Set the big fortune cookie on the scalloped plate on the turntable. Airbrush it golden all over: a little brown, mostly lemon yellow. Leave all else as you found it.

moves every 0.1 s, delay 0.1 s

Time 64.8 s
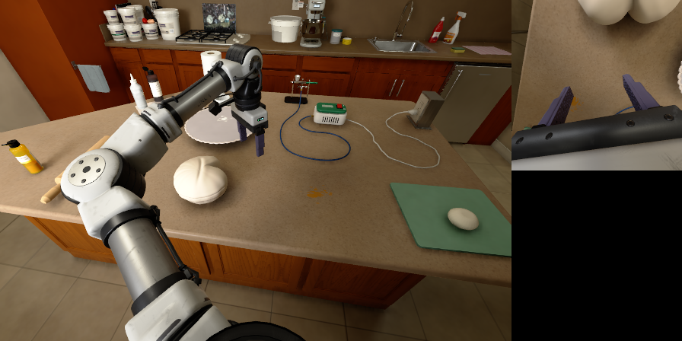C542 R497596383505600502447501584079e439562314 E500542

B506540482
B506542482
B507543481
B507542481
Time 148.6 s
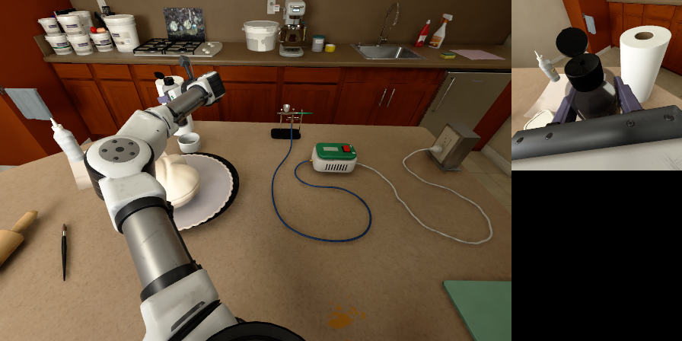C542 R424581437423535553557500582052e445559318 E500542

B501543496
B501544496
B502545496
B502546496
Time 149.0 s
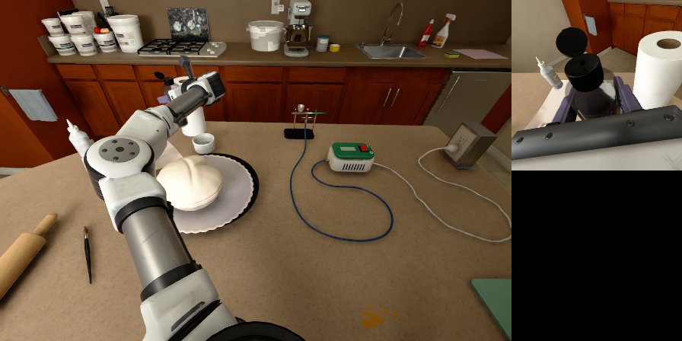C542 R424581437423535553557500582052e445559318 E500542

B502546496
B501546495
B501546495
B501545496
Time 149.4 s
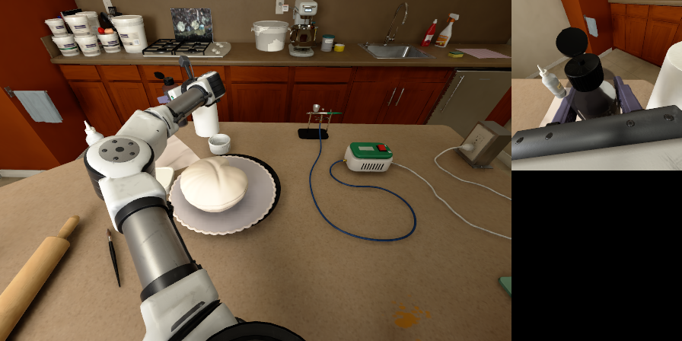C542 R424581437423535553557500582052e445559318 E500542

B502544496
B502543496
B502542496
B501541496
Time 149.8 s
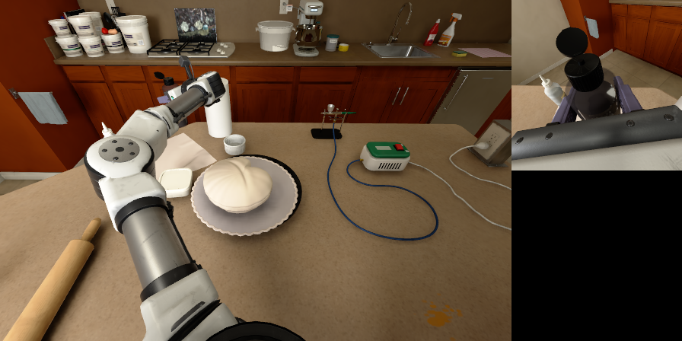C542 R424581437423535553557500582052e447559318 E500542

B501540496
B501538496
B501535497
B501533497
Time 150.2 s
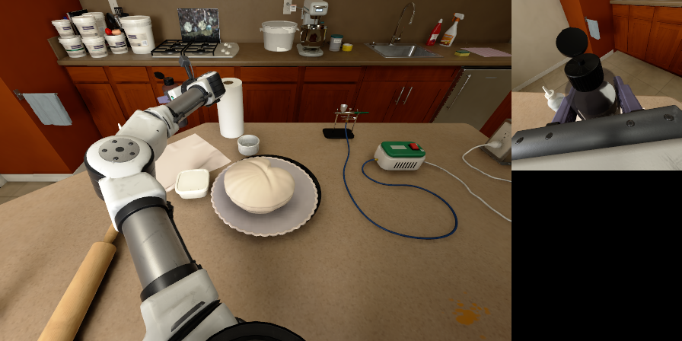C542 R424581437423535553557500582052e445559318 E500542

B501531497
B501528497
B501525497
B501522498
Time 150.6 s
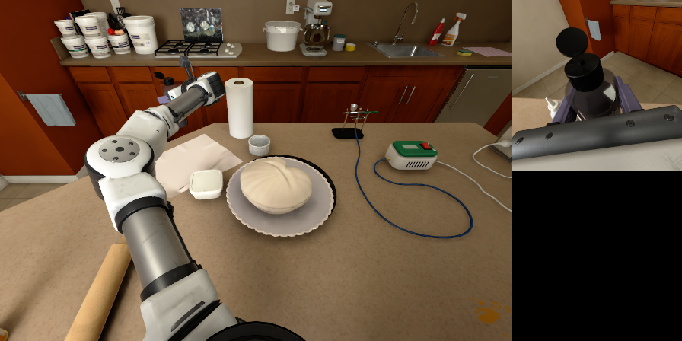C542 R424581437423535553557500582052e445559318 E500542

B501520498
B501517499
B500513499
B500510499
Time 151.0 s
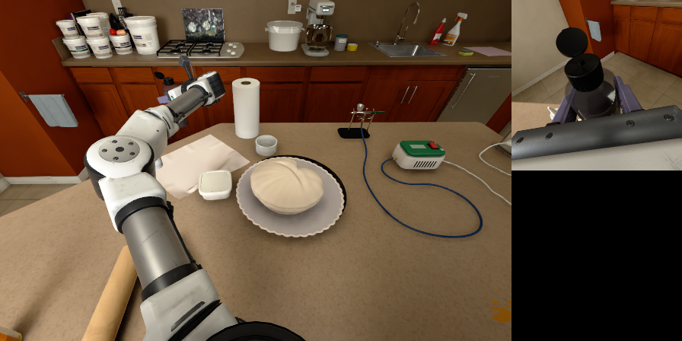C542 R424581437423535553557500582052e446559318 E500542

B500507499
hold
hold
hold
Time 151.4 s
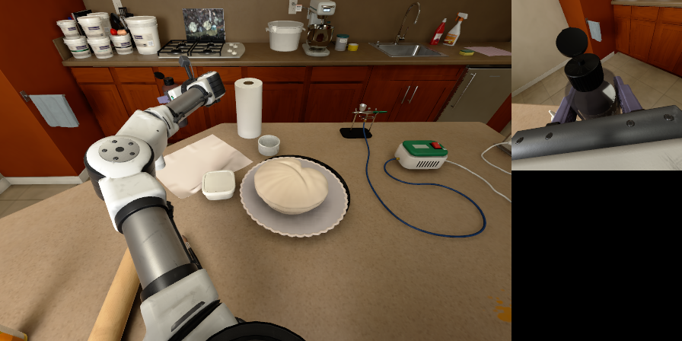C542 R424581437423535553557500582052e445559318 E500542

hold
hold
R498501501
R489512510
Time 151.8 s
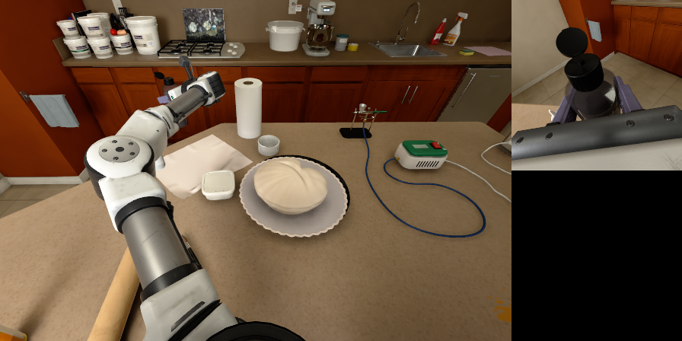C542 R424581437423535553557500582052e445559318 E500542

R479524519
R475533520
R478534517501500500500
R485535512
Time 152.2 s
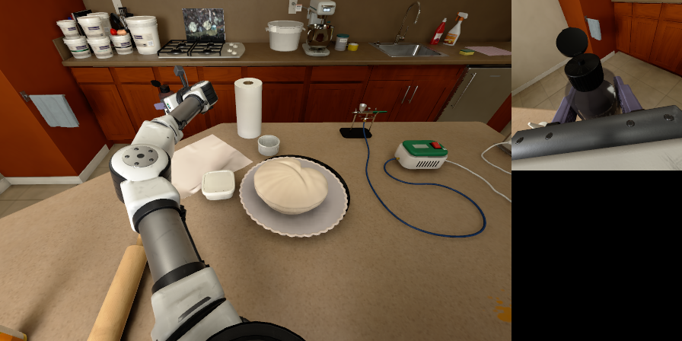C542 R415594445423535553556500583052e450569323 E500542

R490537508
R492539506
R493537505
R495529503
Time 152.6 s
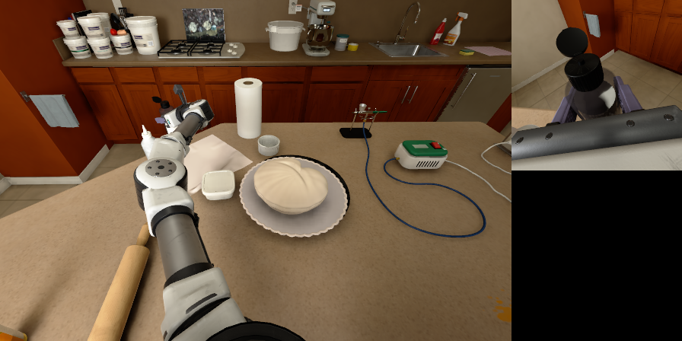C542 R411608448423534553557500582052e454576326 E500542

R498520501500499500500
R499512500
R500508500500500500500
hold
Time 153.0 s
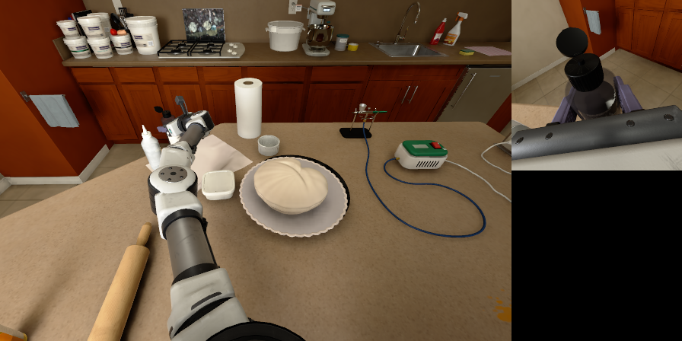C542 R410616449422534553556500583052e457582328 E500542

R500501499
hold
hold
R500500500
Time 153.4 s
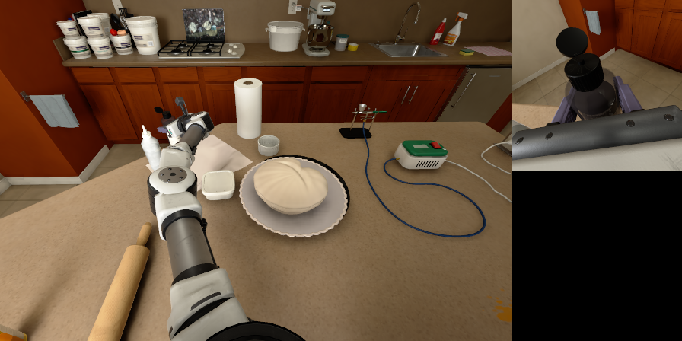C542 R410617449422534553556500583052e457583328 E500542

hold
hold
hold
R500501500500500500536
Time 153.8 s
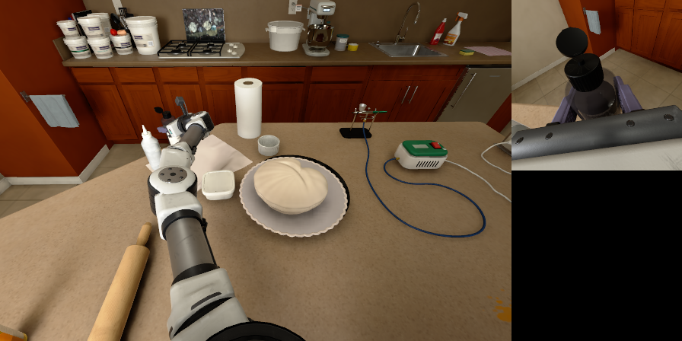C542 R410617449422534553556500583052e457583328 E500542

R500502500
hold
R501502500
R503500499
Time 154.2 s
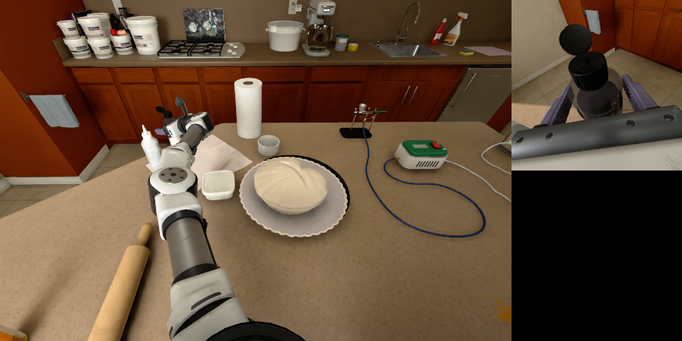C542 R411617449422534553556500583088e457583328 E500542

R506498496499500500500
R515493490
R524489484
R528486481
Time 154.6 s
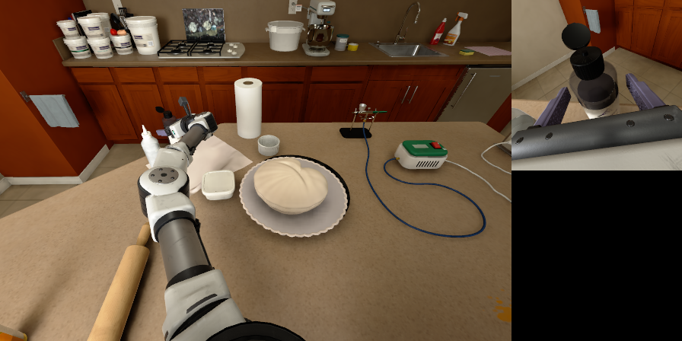C542 R415616446422535553556500583088e453582326 E500542

R527487481
R517492488
R506498496
hold
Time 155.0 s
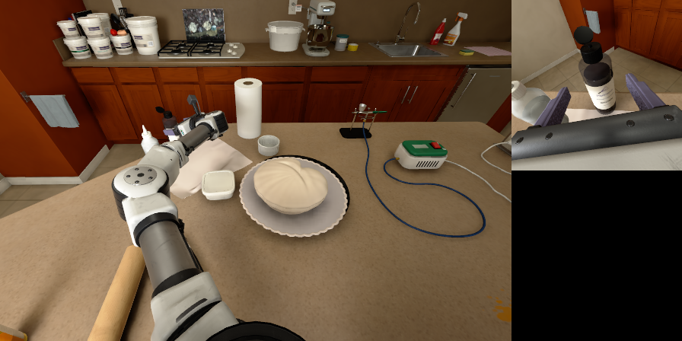C542 R424611439422534553556500583088e446577321 E500542

hold
R510481494
R520461487e493474493
R525451483
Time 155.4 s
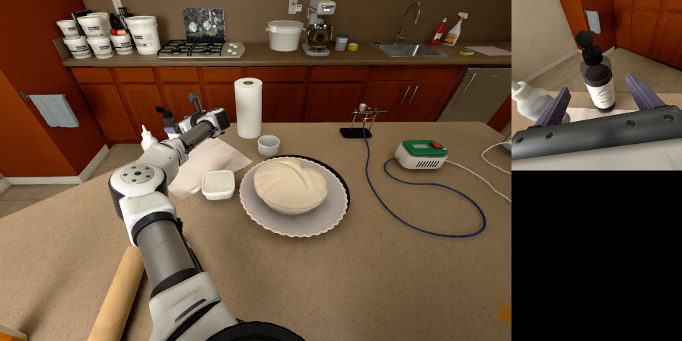C542 R428604437422535553556500583088e444572320 E500542

R524454483500500500497
R521461484499501500500
R518467485499504500500
R514475485500510501497
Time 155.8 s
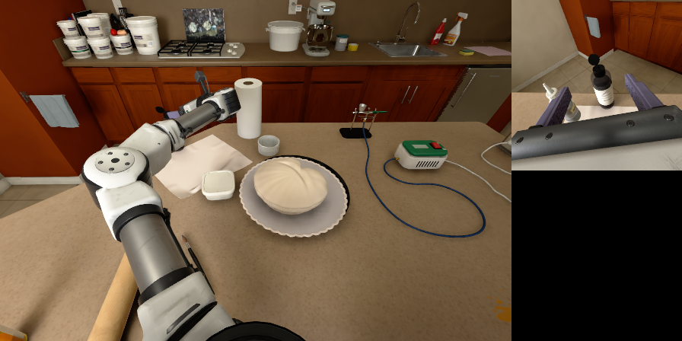C542 R437587430424535555558500581085e441562316 E500542

R510484485500515500500e475485472
R507490486500518500497e472488467
R506494486500519500500e472493466
R506496485500519500500e473497465
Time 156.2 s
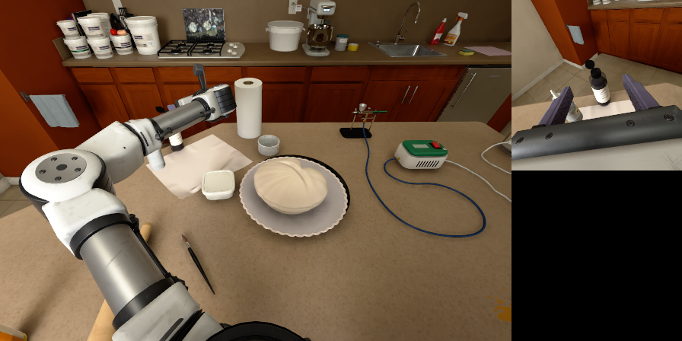C542 R441581424439535572576500564080e430557303 E500542

R506497485500519500500e476497465
R506496485500519500500
R506496485500519500500
R507496484500519500500
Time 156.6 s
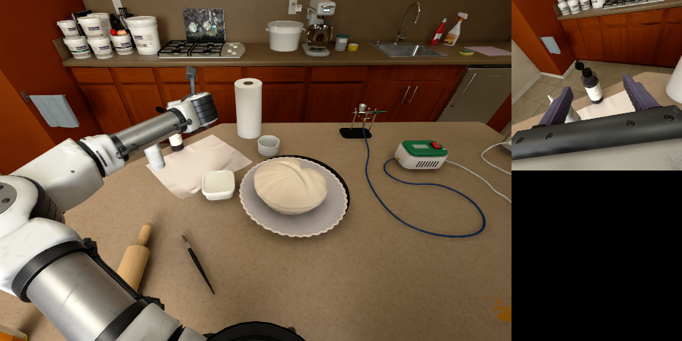C542 R443580417461535585591501541080e420556287 E500542

R507496484500519500500
R507496484500519500500
R507496484500519499500
R507496483500519499500e494489468
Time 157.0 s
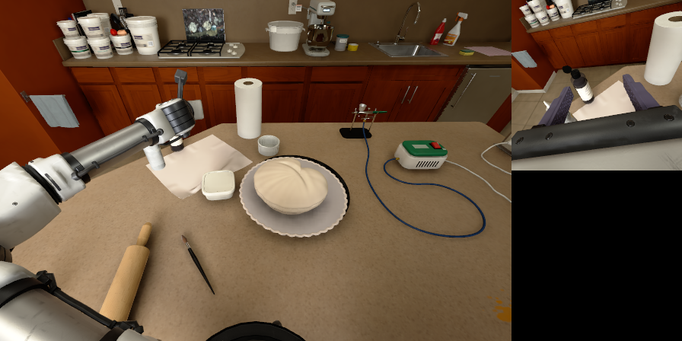C542 R446578410487535593599500514080e414556273 E500542

R507496483500519500500
R507496482500519500500e500481471
R507496483500518500500e503479476
R503497490500511500500
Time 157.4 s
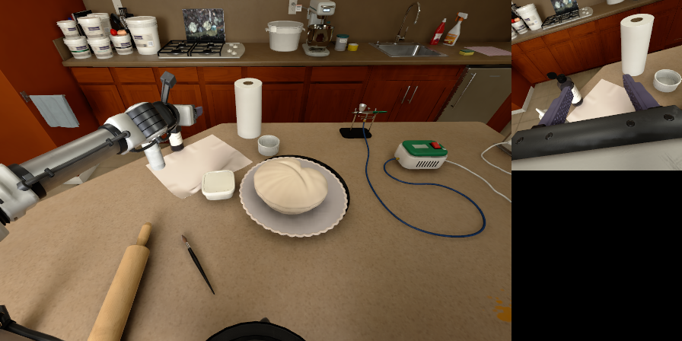C542 R449576402512535593599500487080e414548261 E500542

hold
R500500500
hold
R500500500
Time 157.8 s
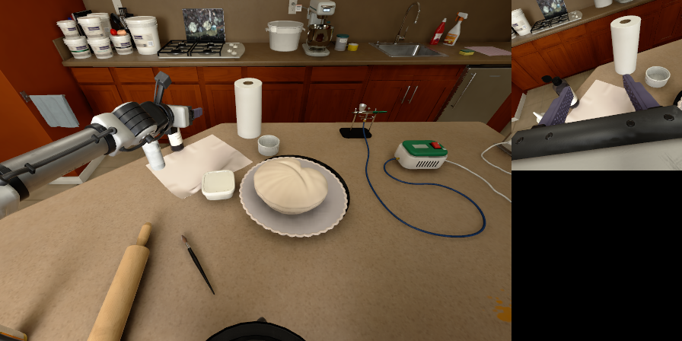C542 R449576401515535593599500484080e415545259 E500542

Re496510500
hold
Re496510500
hold
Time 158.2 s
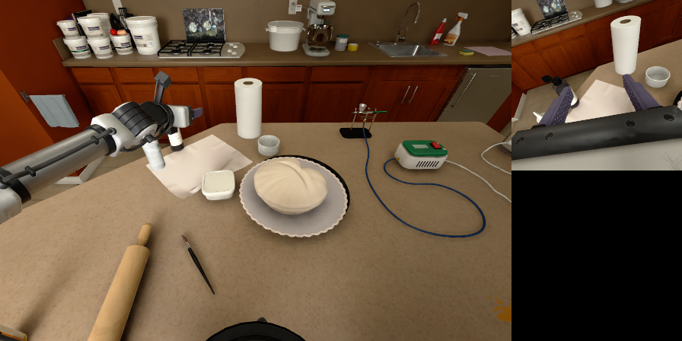C542 R449576401515535593599501484080e414548260 E500542

hold
hold
B499500501
B493498507
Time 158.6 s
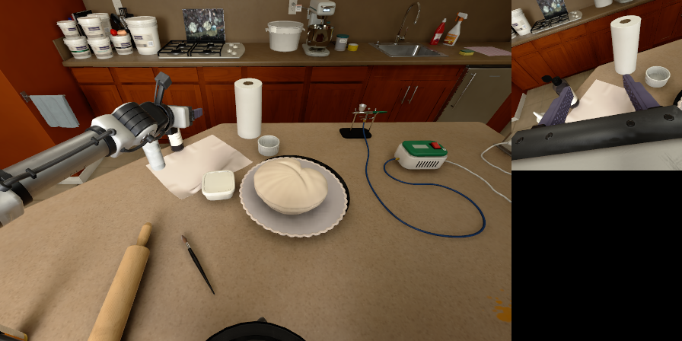C542 R449576401515535593599500484080e413550260 E500542

B483495515
B473492525
B464489533
B456486541
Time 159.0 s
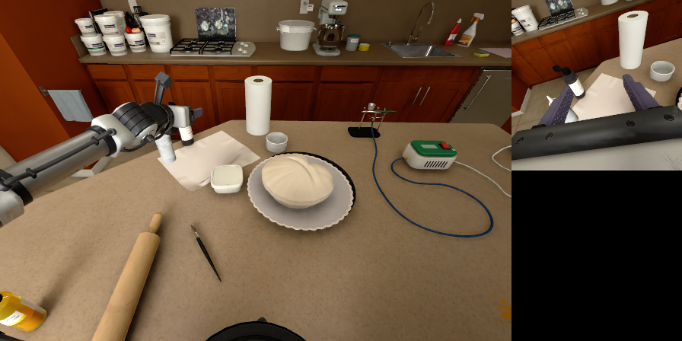C542 R449576401515535593599500484080e413550260 E500542

B449483547
B444481553
B440480557
B437479560
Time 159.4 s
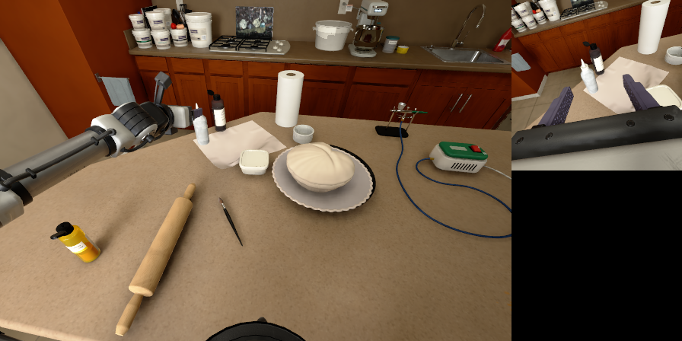C542 R449576401515535593599500484080e413550260 E500542

B435478561
B435478562
B436478560
B439480557
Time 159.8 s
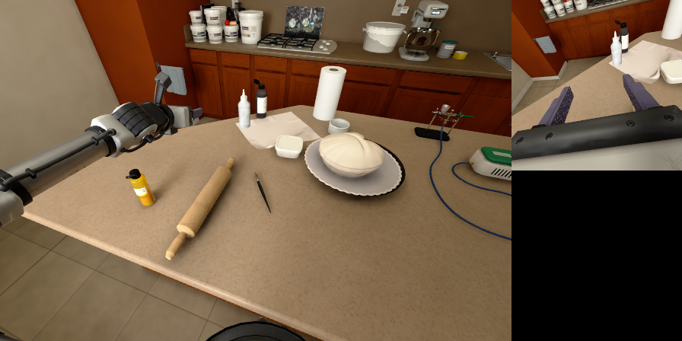C542 R449576401515535593599500484080e413550260 E500542

B444481553
B450483548
R501501501500500500500 B457486541
B465489533
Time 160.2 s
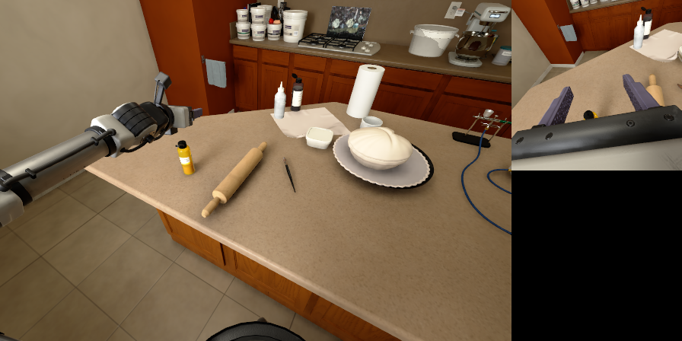C542 R449576401515535593599500484080e413550260 E500542

B473492525
B483495516
B493498507
hold
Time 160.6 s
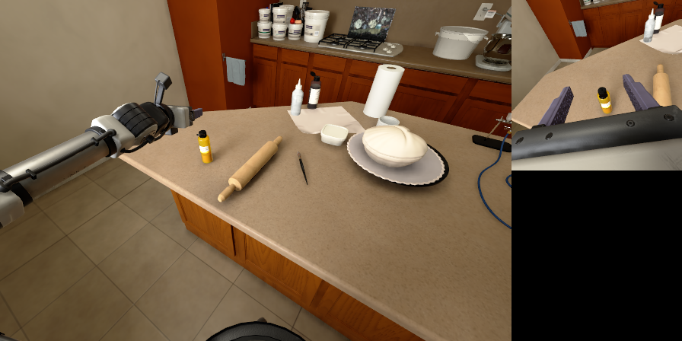C542 R450576401515534593599500484080e413550260 E500542

hold
hold
hold
hold
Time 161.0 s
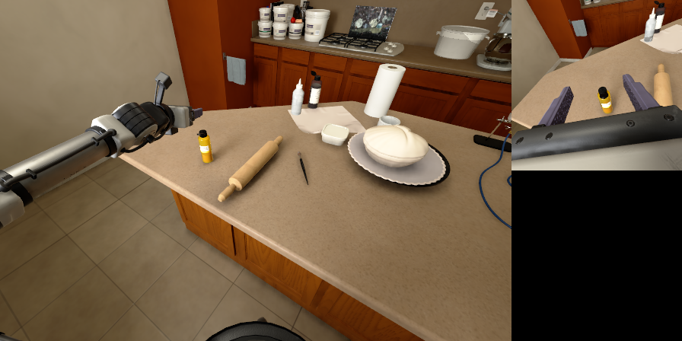C542 R450576401515535593599500484080e413550260 E500542

hold
R498517508
R497533515
R497542519500499500500
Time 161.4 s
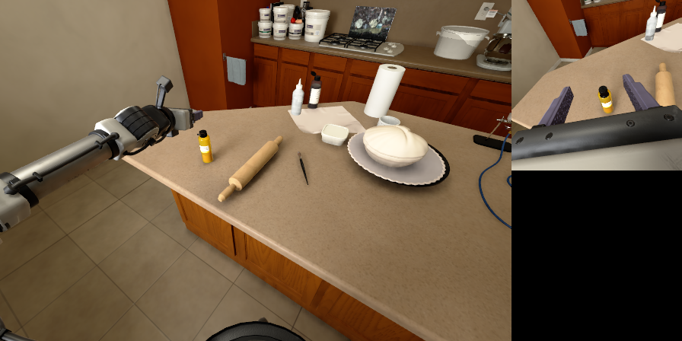C542 R449581404515535593599500484080e413552261 E500542

R496541518
R496540517500499499500
R496539518
R496541518500499500500
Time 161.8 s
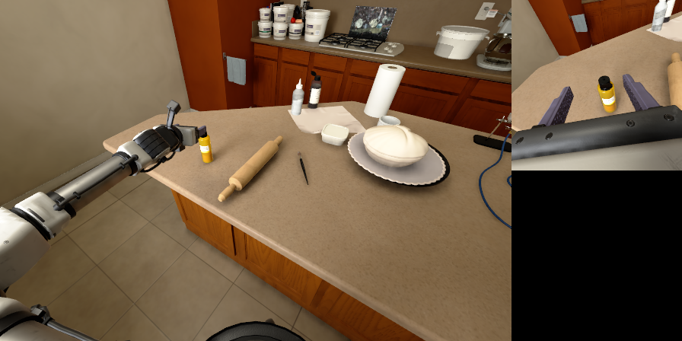C542 R448600412514535593599500485080e411572271 E500542

R497538517
R498524510e503526510
R499508503e501515502
Re500506499
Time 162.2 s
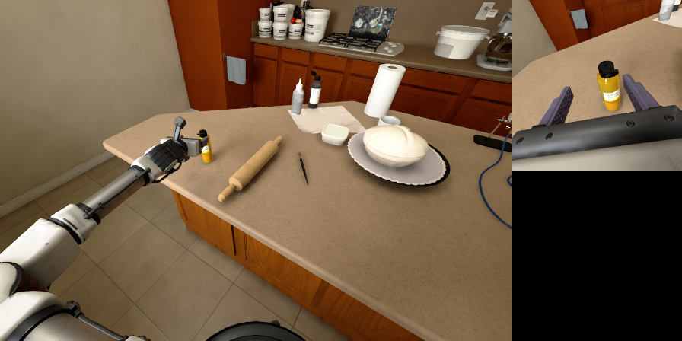C542 R447611417514535593599500485080e412582275 E500542

Re500500500
hold
hold
R506510506
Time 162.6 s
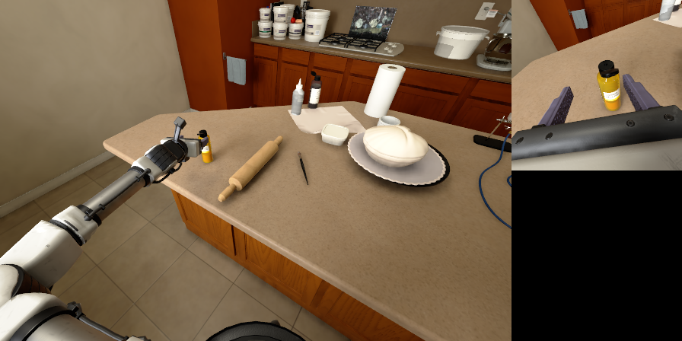C542 R447611417514535593599500485080e412582275 E500542

R512520512501499500500
R514525516
R512522516
R508515517
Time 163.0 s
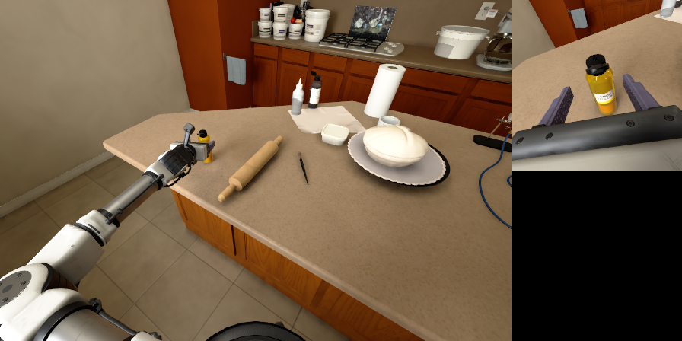C542 R453620422513534593599500486080e416593281 E500542

R505510519
R503508520500500499500
R502507519
R501504512
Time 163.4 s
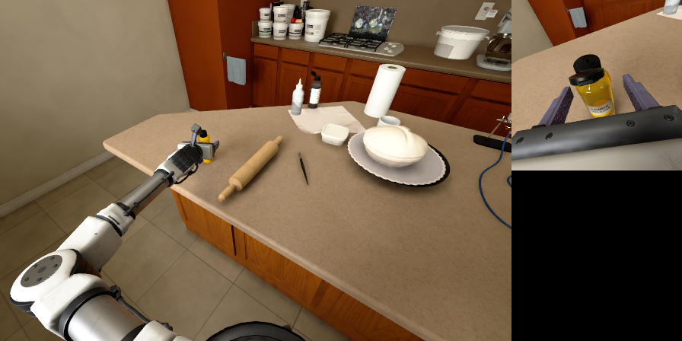C542 R455624431514534593599499486080e419595289 E500542

hold
hold
hold
R500500500500500500497
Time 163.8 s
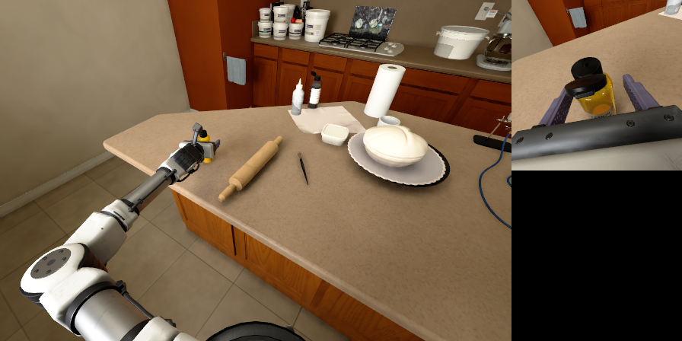C542 R455625432513534593599500486080e420595290 E500542

R500500500500500500496
hold
hold
R500500500500500500497
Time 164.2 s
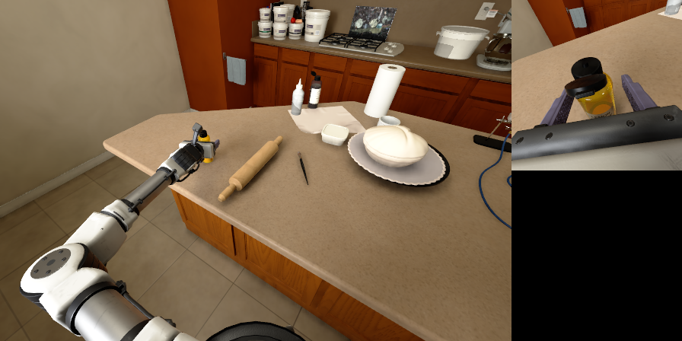C542 R455625432513534593599500486076e420595290 E500542

hold
R500500500500500500497
hold
R500500500500500500497
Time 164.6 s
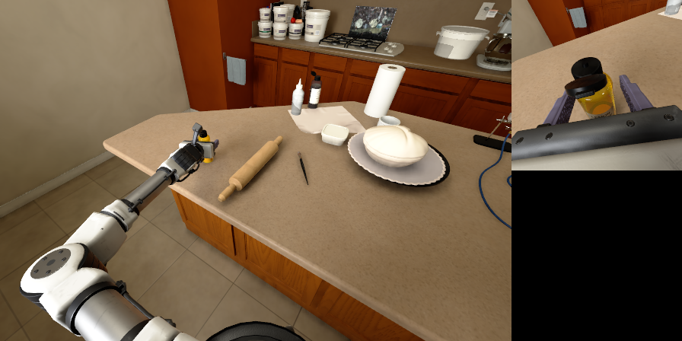C542 R455625432513534593599500486070e420595290 E500542

hold
R500500500500500500497
hold
R500500500500500500497
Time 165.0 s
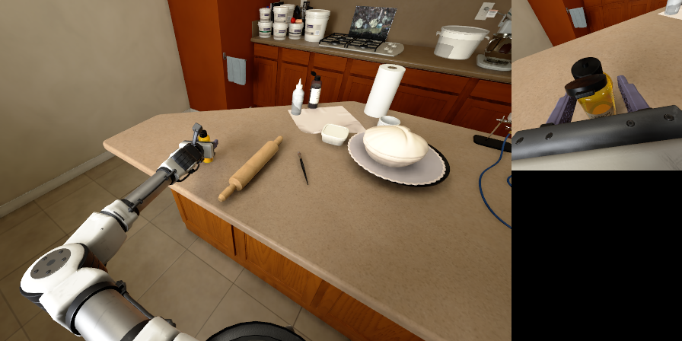C542 R455625432513534593599500486064e420595290 E500542

hold
R500500500500500500497
hold
R500500500500500500497
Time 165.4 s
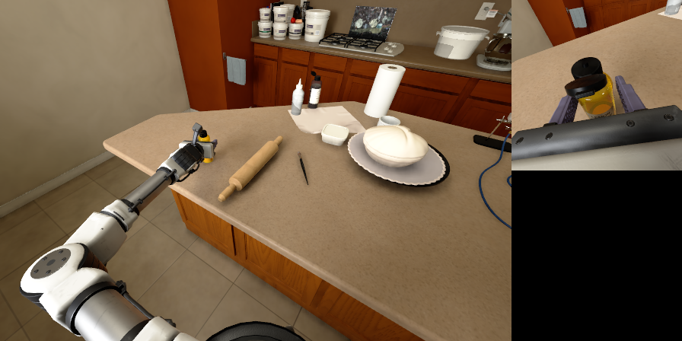C542 R455625432513534593599500486058e420595290 E500542

hold
R500500500500500500497
hold
R500500500500500500497
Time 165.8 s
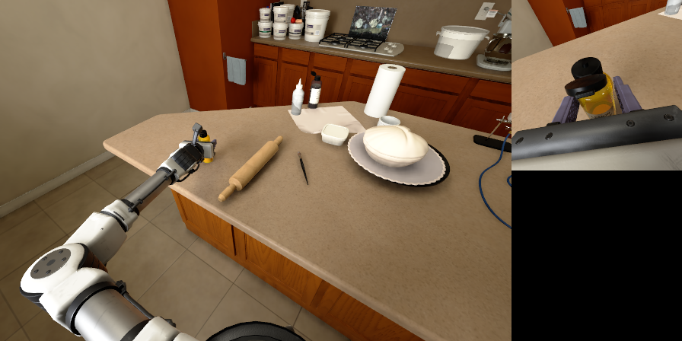C542 R455625432513534593599500486052e420595290 E500542

hold
R500500500500500500497
hold
R500500500500500500497
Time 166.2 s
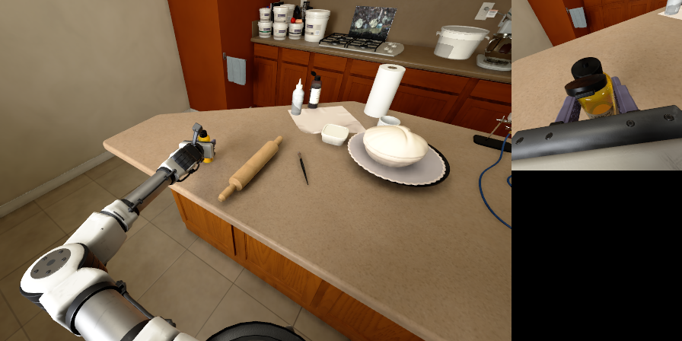C542 R455625432513534593599500486046e420595290 E500542

hold
R500500500500500500497
hold
hold
R500500500500500500496
R500500500500500500509
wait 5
R500483496
R500465492
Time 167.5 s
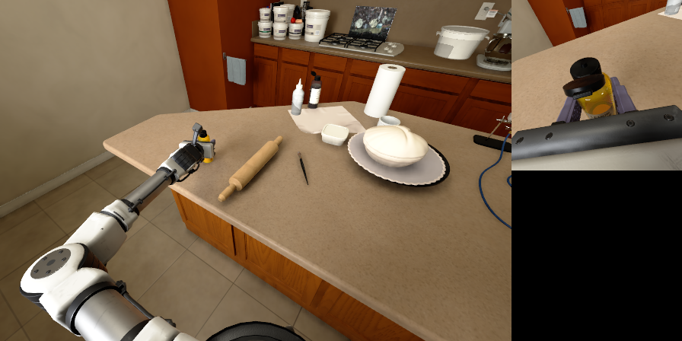C542 R455622431513534593599500486043e419593289 E500542

R500457490
R500457490500501501500
R501458491
R502458491e497469493
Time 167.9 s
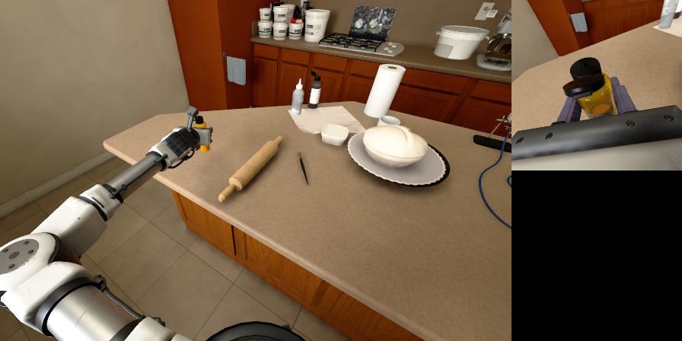C542 R454604427513534593599500486043e416577286 E500542

R504459490
R505459490
R506459490
R508461491
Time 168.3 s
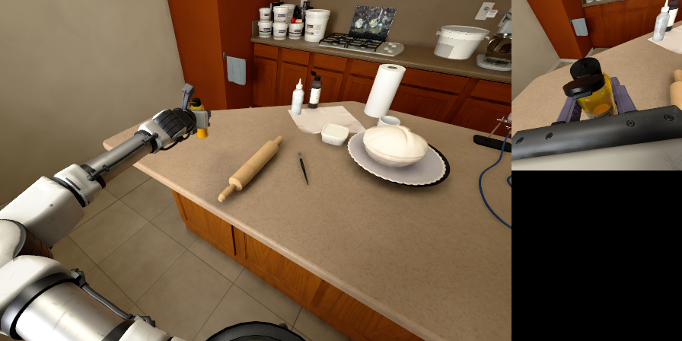C542 R456586423513534593599500486043e416565282 E500542

R514466494
R520473499
R531483506500499500500
R540492512
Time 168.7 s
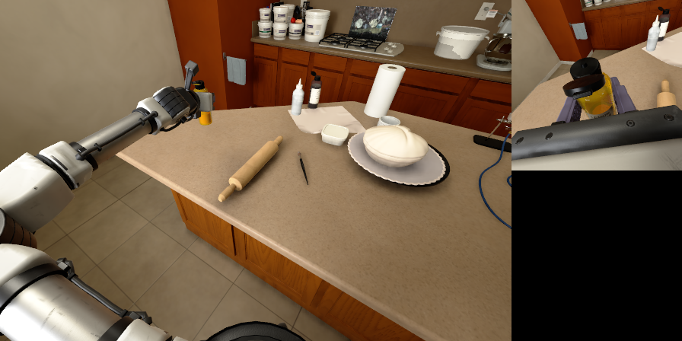C542 R462575422513534593599500486043e417558282 E500542

R546497515500498500500
R547499516500498500500
R548500517500498500500
R548500517500498500500
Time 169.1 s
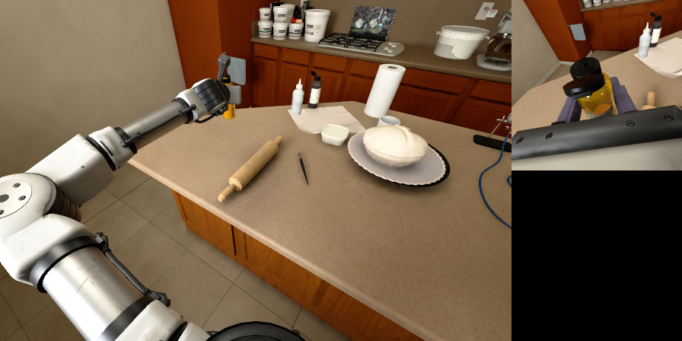C542 R485574429510534593599500489043e427559299 E500542

R548500517500498500500
R548500516500498500500
R548500516500498500500
R545500515
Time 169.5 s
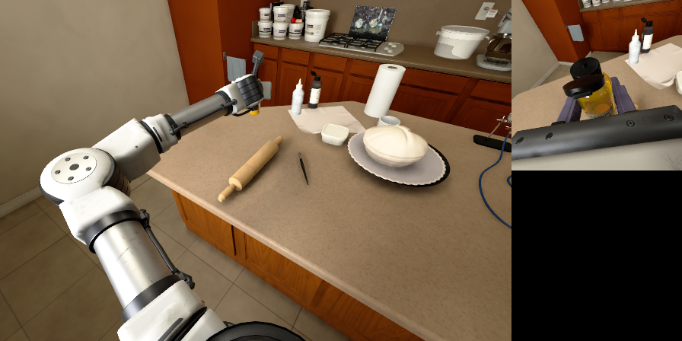C542 R503574435508534594600500491043e436559310 E500542

R528500509500499500500
R510499503
hold
hold
